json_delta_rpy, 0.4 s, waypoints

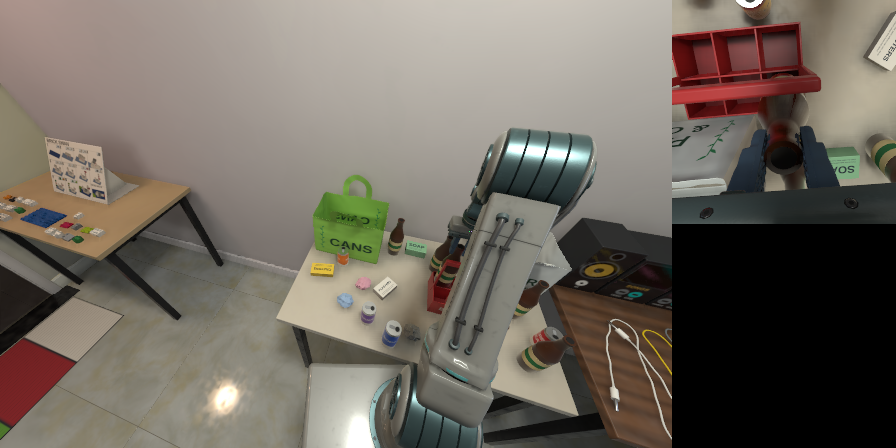R 489 -242 947, -5 2 -100, 29 96 0, 27. Base. Head 1 44. Camera 6 151 1528, 72 1 -69, 2 -100 0

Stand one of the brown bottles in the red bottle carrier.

{"arm": {"position": {"x": -8.6, "y": 2.6, "z": -45.7}, "rotation": {"roll": -0.2, "pitch": -2.9, "yaw": 0.1}, "grip": 0.12}}
